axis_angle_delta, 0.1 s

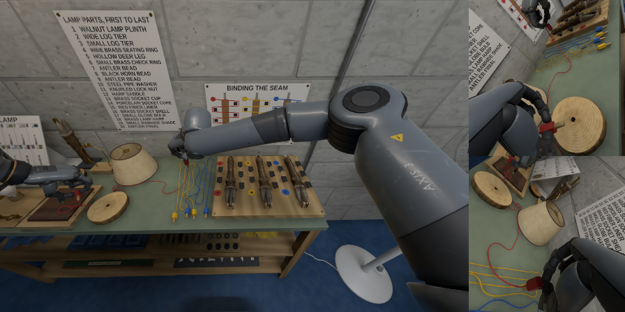R 600 187 891, 28 -8 -96, 38 93 3, 0, tips 17 37 108, 24 51 109, 6 44 69, -13 41 62. L 458 518 853, 3 3 -100, -73 68 0, 4, tips 18 -30 108, 25 -57 109, 6 -44 68, -13 -41 60. Base. Head 0 40. Camera 135 0 1285, 77 0 -64, 0 -100 0

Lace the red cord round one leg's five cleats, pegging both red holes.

right position: 3.1 -4.0 0.4; rotation: -0.06 -0.42 -0.90 8.3; thumb: 0.1 0.2 -0.1; index: 0.0 -0.2 -0.2; middle: 0.0 0.0 0.0; ring: 0.0 0.0 0.0
left position: 1.9 -2.7 -0.3; rotation: 0.00 0.01 -1.00 3.6; gripper: 0.0; thumb: 0.0 -0.3 -0.1; index: 0.0 0.3 -0.2; middle: 0.0 0.0 -0.1; ring: 0.0 0.0 0.0
base: 0.0 0.0 0.0
